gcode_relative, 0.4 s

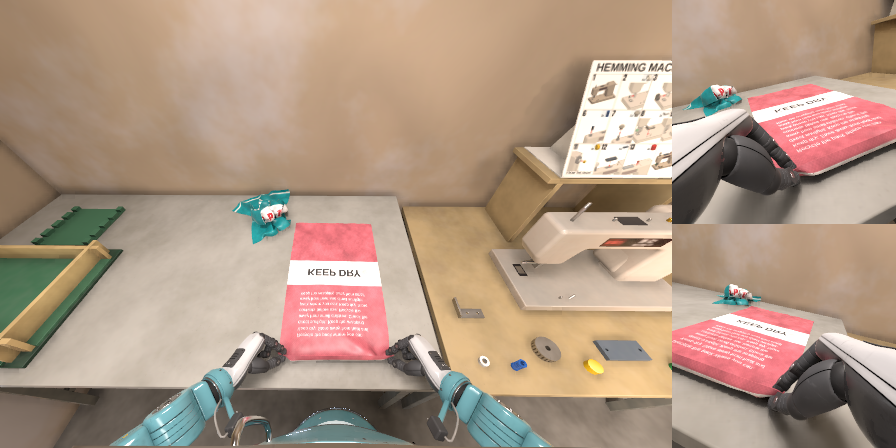R 282 -133 4, 16 57 -81, 98 -1 19, 0, tips 14 38 125, 18 52 126, 6 45 63. L 285 133 4, 16 -57 -81, -98 0 -19, 0, tips 14 -39 125, 17 -52 126, 6 -45 63. Base. Head 0 46. Camera 134 0 610, 70 0 -72, 0 -100 0

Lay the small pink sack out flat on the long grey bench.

T1 G91 G1 X-10.1 Y0.5 Z-5.8 A0.0 B0.5 C0.0 S0.5
T2 G91 G1 X-9.8 Y-0.3 Z-6.6 A0.1 B0.5 C0.0 S0.4
